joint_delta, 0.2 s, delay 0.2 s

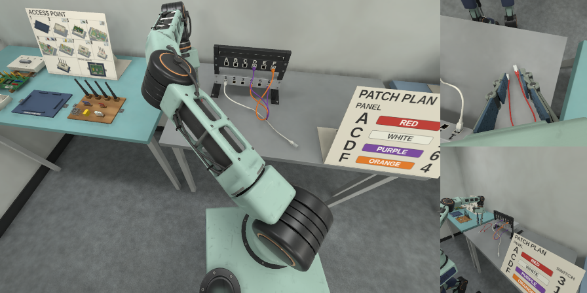R joints -45 70 -65 53 52 103 163, 552 212 123, -33 -10 -94, -26 97 -1, 30. Torso joints 340. Base. Camera -11 131 641, 53 -3 -85, -6 -100 0

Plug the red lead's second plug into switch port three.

R494553512519533443494500 B500500500
